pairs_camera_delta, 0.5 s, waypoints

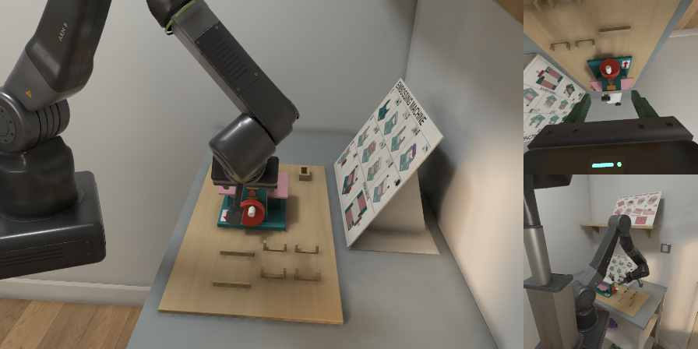R -24 19 952, 3 25 97, -100 -6 5, 75. Base. Camera 600, 3 -90 -44

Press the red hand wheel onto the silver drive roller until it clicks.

done
